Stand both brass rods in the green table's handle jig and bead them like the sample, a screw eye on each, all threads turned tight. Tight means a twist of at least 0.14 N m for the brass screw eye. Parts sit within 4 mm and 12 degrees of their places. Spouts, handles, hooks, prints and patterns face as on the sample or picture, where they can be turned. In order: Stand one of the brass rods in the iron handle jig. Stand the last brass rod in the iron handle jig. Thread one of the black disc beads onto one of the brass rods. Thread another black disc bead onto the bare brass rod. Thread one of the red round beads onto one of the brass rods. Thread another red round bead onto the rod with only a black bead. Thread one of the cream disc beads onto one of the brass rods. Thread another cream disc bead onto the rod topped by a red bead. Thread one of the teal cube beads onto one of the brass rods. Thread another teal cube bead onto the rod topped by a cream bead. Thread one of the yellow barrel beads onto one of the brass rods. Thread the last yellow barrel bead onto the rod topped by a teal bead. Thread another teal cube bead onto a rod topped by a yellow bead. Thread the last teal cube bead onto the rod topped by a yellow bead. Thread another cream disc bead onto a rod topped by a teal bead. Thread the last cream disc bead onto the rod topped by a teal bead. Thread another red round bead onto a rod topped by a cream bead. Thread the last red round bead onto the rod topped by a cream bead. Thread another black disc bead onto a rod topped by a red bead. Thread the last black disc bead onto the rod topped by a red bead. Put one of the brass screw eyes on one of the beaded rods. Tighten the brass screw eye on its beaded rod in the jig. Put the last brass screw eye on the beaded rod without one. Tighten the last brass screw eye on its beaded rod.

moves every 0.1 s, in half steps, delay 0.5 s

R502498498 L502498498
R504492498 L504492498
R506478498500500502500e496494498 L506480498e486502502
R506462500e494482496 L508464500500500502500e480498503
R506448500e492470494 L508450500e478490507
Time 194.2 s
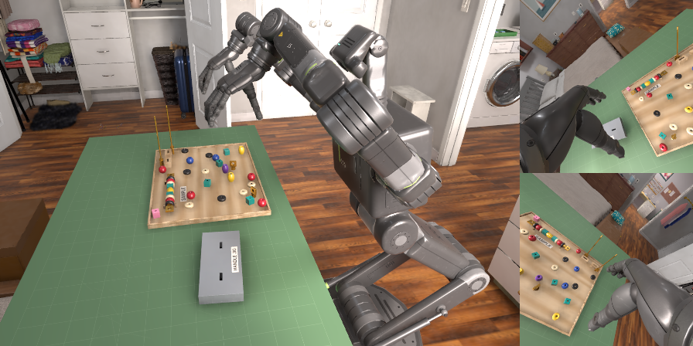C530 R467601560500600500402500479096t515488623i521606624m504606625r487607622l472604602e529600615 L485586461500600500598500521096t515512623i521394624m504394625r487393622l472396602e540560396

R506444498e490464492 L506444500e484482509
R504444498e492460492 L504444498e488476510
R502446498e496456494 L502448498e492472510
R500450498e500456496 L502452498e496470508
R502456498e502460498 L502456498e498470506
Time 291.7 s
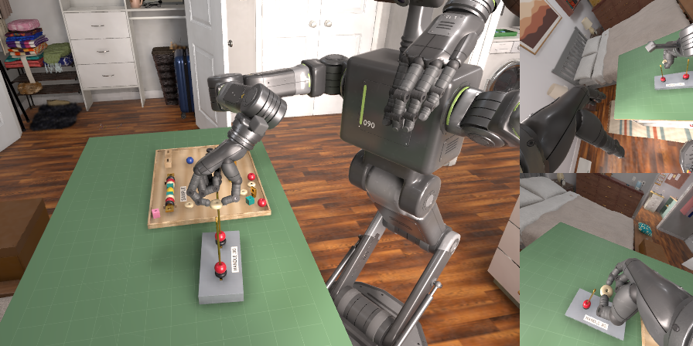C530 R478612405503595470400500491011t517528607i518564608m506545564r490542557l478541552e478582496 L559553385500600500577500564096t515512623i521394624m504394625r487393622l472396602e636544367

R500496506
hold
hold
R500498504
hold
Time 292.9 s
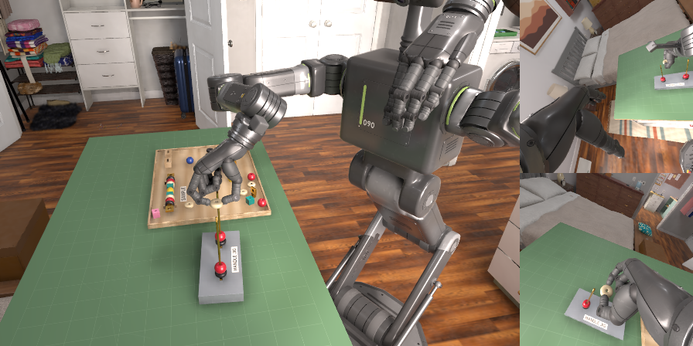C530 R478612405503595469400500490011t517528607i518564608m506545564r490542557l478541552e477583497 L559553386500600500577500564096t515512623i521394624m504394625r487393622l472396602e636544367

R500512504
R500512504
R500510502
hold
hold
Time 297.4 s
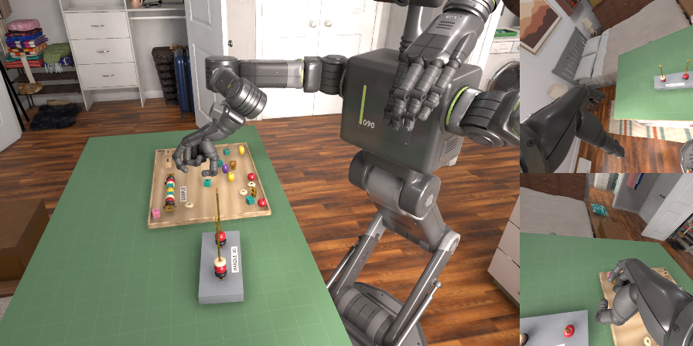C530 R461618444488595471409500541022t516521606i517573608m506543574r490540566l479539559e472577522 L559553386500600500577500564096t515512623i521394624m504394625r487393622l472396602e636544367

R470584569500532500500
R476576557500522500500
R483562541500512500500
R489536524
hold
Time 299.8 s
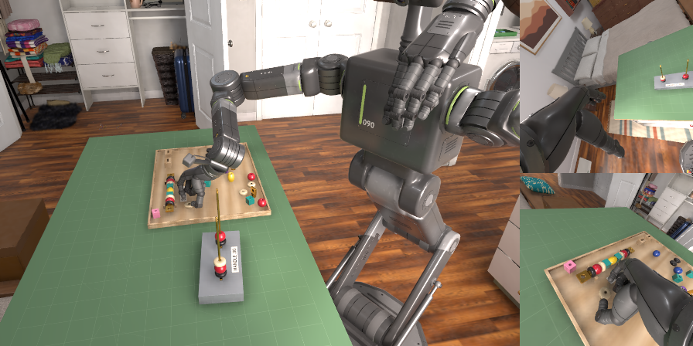C530 R448658473477595480434500575022t516521606i517573608m506543574r490540566l479539559e475595539 L559553386500600500577500564096t515512623i521394624m504394625r487393622l472396602e636544367

Rt501505500i501495500
hold
Ri500495500
Rt500502500i500495500
Ri500495500
Rt500502500i501495500
Rt500503500i501494500
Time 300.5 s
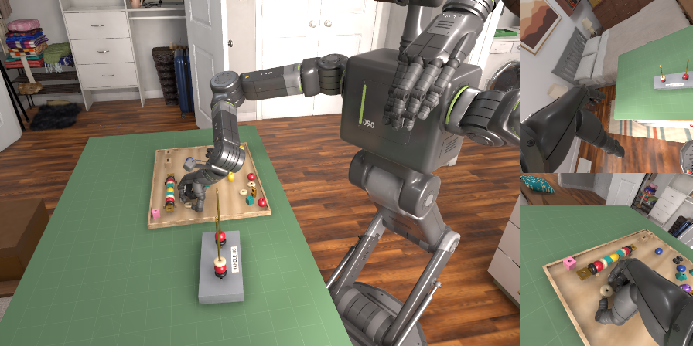C530 R448661473477595480434500575021t517522606i517572608m506543574r490540566l479539559e475595538 L559553386500600500577500564096t515512623i521394624m504394625r487393622l472396602e636544367

Rt500500499i500499499
Rt500502498i500497497m500500499r500500498l500501499
Rt500504498m500500497r500500497l501500497
R500490500i501496499l501500497
R500470500t500503499m500500497r500500497l501500497
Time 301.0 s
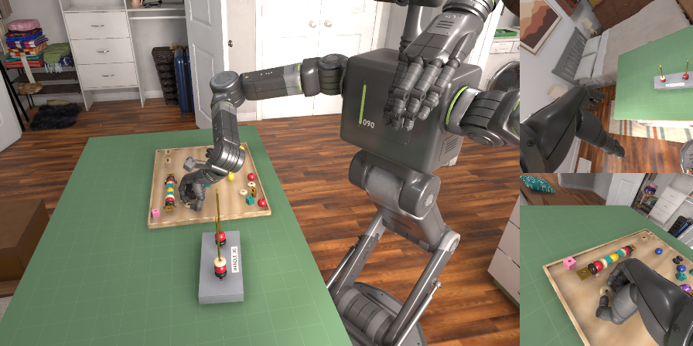C530 R448661473477595480434500575012t517526607i518564608m506543574r490540566l479539559e475595538 L559553386500600500577500564096t515512623i521394624m504394625r487393622l472396602e636544367

R504450494500494500500m500500497r500500497
R515434482500484500500i501494498m500500497l500500498
R525428467500474500500m500500497r499500497l500501498
R533430455500464500500e494466494
R538434447500460500500m500501498r500501498l500501499
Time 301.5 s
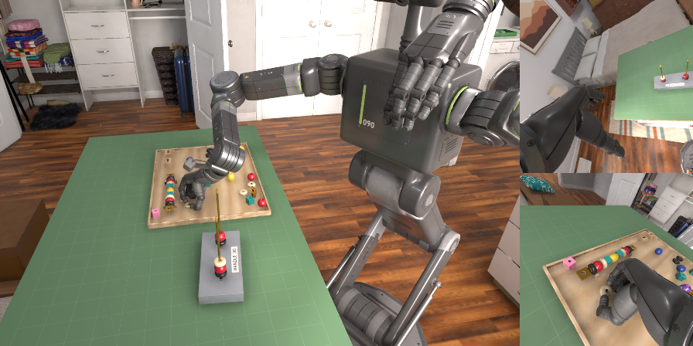C530 R448660473477595480434500575011t517528606i518564608m507543571r491540563l479539557e475595538 L559553386500600500577500564096t515512623i521394624m504394625r487393622l472396602e636544367

R540434445500456500500
R540434445500456500500
R538432445500456500500m500500499r499501499l500501499
R538432445500456500500
R538432445500458500500
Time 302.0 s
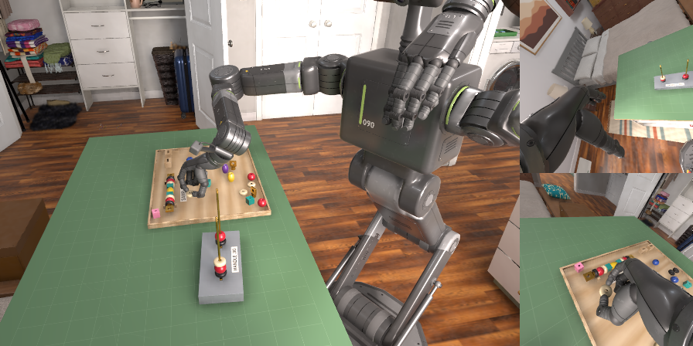C530 R452646467480595476424500565011t518528607i518564609m507543567r490540559l479540553e474589539 L559553386500600500577500564096t515512623i521394624m504394625r487393622l472396602e636544367

R540434445500458500500e497466484
R538434447500458500500e499462482
R538436445500458500500
R538442443500462498500
R534458443500470498500
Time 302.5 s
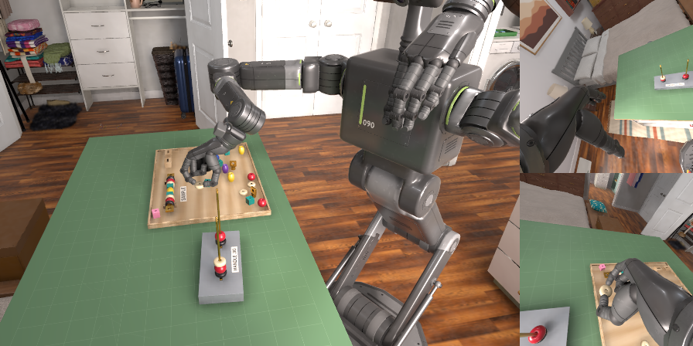C530 R462630453489595471406500533011t518528607i518564609m507544565r490541558l478541552e473582535 L559553386500600500577500564096t515512623i521394624m504394625r487393622l472396602e636544367

R528476445498480500500
R519494459
R511500478
hold
hold
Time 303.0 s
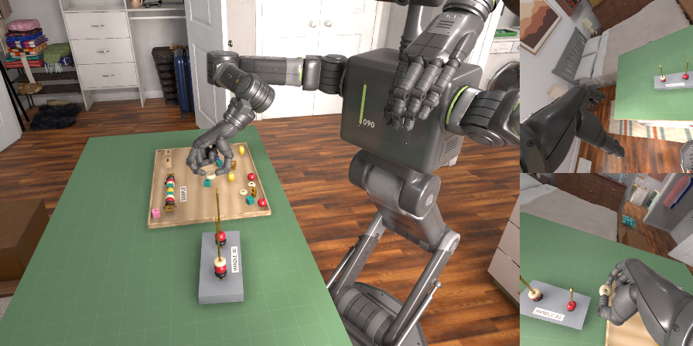C530 R471615440500595470400500499011t518528607i518564609m507544565r490541558l478541552e472575530 L559553386500600500577500564096t515512623i521394624m504394625r487393622l472396602e636544367

hold
hold
hold
R498500504
hold
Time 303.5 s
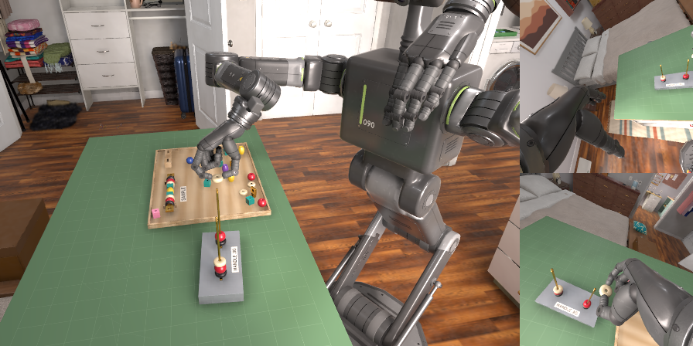C530 R476612431503595469400500491011t518528607i518564609m507544565r490541558l478541552e472574522 L559553385500600500577500564096t515512623i521394624m504394625r487393622l472396602e636544367

hold
hold
R500498486
R501498472
R503502468
R503506476
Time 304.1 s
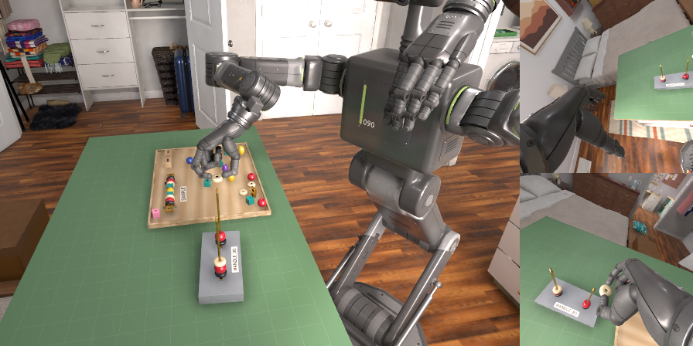C530 R476612431503595469400500491011t518528607i518564609m507544565r490541558l478541552e472574523 L559553386500600500577500564096t515512623i521394624m504394625r487393622l472396602e636544367

R500510488
R500510498
R500512504e500502500
R500512504e500500502
R500510502
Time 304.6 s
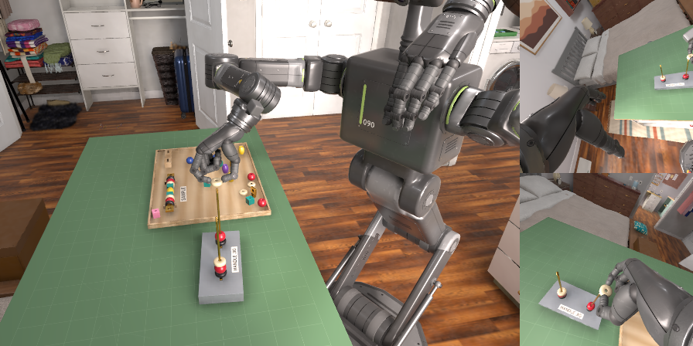C530 R476613427503595469400500491011t518528607i518564609m507544565r490541558l478541552e472574519 L559553386500600500577500564096t515512623i521394624m504394625r487393622l472396602e636544367

hold
R500500502
hold
hold
hold
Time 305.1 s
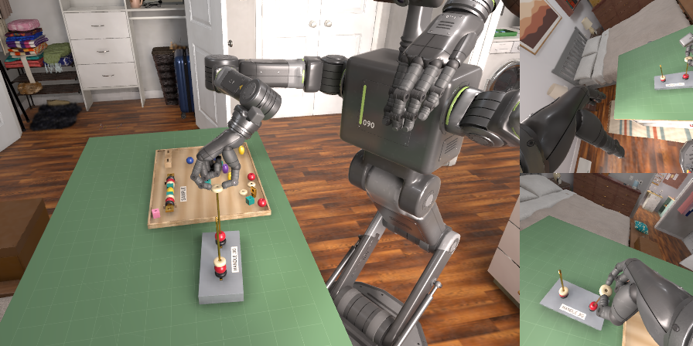C530 R476616426503595469400500491011t518528607i518564609m507544565r490541558l478541552e473575517 L559553386500600500577500564096t515512623i521394624m504394625r487393622l472396602e636544367

R498520502
R500544502
R500572502
R500582502e500538500
R498590502e500538502
R500586502
R500574502
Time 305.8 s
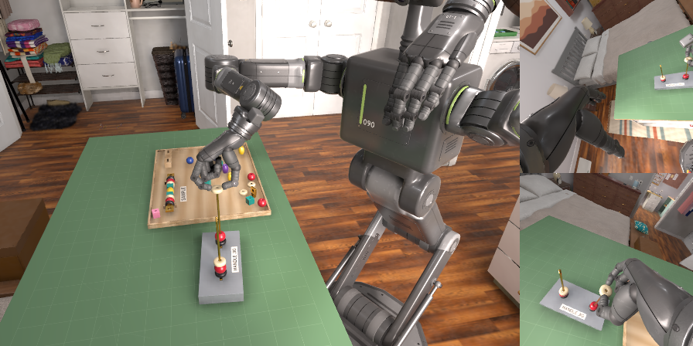C530 R476617425502595469400499491011t518528607i518564609m507544565r490541558l478541552e473576517 L559553386500600500577500564096t515512623i521394624m504394625r487393622l472396602e636544367

R500556502
R500532502
hold
R500500502
hold
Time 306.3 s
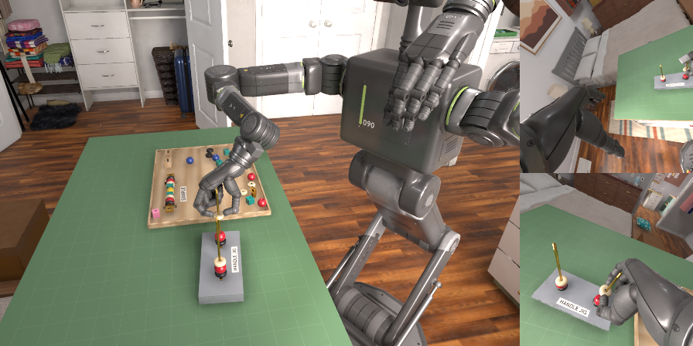C530 R476636425503595469400500491011t518528607i518564609m507544565r490541558l478541552e473585517 L559553386500600500577500564096t515512623i521394624m504394625r487393622l472396602e636544367

hold
R500500502t500501499i500497499
R500502502t499500500i500499500
R500504502t500499500i500501500
R498504502t500498500i500502500
R498504502t500497500i500504500
R500502504t499494500i499507499m500499505r500500502l500499503
